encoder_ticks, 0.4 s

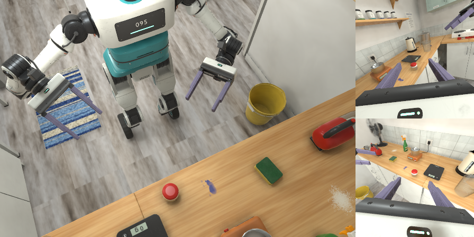R joints 24 62 24 124 -90 87 11, 460 -318 286, 73 45 -52, 45 -88 -12, 95. L joints 30 33 -13 122 -107 57 -19, 523 69 233, 56 -81 -18, -83 -55 -10, 95. Torso joints 368. Camera 906 -221 1047, -40 20 -90, 44 90 1
2325,2749,2321,3464,1018,3035,2176,95,2390,2424,1899,3436,830,2696,1831,95,368

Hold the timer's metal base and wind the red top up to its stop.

2615,2673,1924,3226,945,3006,2003,95,2428,2303,1781,3283,705,2635,1802,95,368
